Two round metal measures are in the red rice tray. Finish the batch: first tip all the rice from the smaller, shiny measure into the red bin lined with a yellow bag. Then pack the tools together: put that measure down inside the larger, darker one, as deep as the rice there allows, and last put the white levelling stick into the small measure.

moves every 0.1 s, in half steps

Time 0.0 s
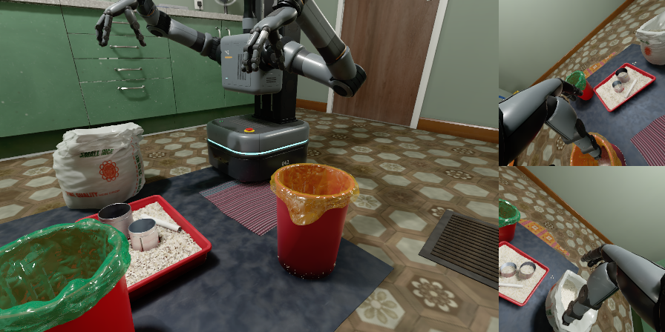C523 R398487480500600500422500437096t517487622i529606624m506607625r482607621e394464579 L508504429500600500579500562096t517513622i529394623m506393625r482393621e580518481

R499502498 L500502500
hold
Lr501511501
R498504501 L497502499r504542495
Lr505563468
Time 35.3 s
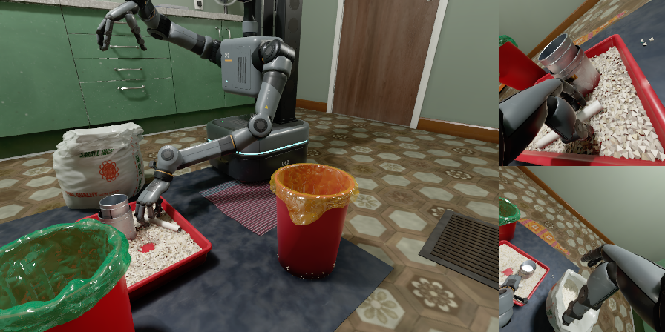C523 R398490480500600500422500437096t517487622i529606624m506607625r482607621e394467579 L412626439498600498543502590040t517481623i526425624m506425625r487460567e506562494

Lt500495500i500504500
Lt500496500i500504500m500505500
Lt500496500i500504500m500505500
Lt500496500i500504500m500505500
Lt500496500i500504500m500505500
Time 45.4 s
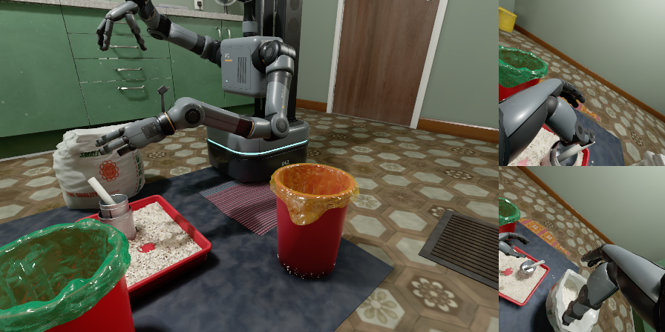C523 R398490480500600500422500437096t517487622i529606624m506607625r482607621e394467579 L405551419412542523526499597059t517491623i527415625m506415624r487459567e519560487

hold
hold
hold
hold
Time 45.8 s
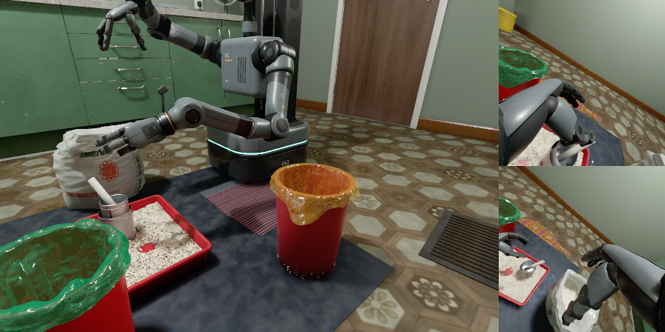C523 R398490480500600500422500437096t517487622i529606624m506607625r482607621e394467579 L405551419412542523526499597059t517491623i527415625m506415624r487459567e520560487

hold
hold
hold
hold
hold
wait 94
done
